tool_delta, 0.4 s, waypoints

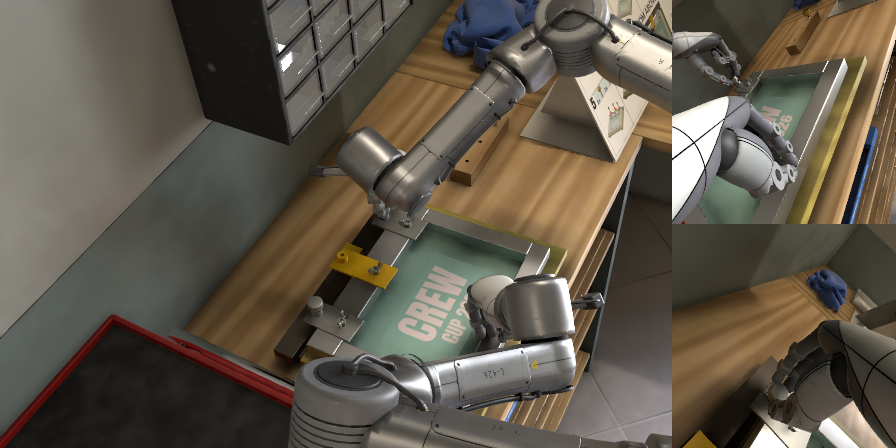R -29 1025 1000, -1 100 0, 28 1 96, 17, tips 16 33 134, 25 66 134, 7 65 135, -12 46 60. L 136 1048 734, -1 100 1, 36 1 -93, 0, tips 18 -45 133, 24 -57 134, 6 -59 134, -11 -61 131. Base. Camera 1926, -8 73 68, 99 11 0

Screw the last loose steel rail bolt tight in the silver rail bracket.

R501500500499498533486t501517495i499495498m500496498r500500500 L498501510499500499503t499503501i500499501m500499501r500499500 B500500500
